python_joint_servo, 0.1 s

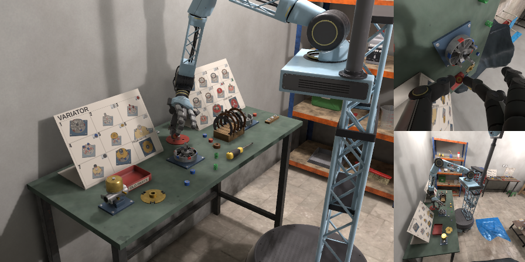R joints 4 67 2 100 -119 -58 -20, 614 183 105, -23 77 -59, -68 30 66, 15, tips 0 -21 176, 30 100 173, 0 18 178, -30 101 173. Torso joints 738. Camera -128 1570 832, 38 -82 -42, -91 -42 0
arm.servo_j([0.074, 1.176, 0.029, 1.748, -2.072, -1.005, -0.351])
arm.gripper.move(0.015)
arm.move_thumb(0.000, -0.021, 0.176)
arm.move_index(0.030, 0.100, 0.173)
arm.move_middle(0.000, 0.018, 0.178)
arm.move_ring(-0.030, 0.101, 0.173)
torso.move(0.738)

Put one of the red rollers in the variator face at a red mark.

arm.servo_j([0.084, 1.313, 0.073, 1.560, -2.219, -1.195, -0.488])
arm.gripper.move(0.001)
arm.move_thumb(0.000, -0.016, 0.174)
arm.move_middle(0.000, 0.010, 0.176)
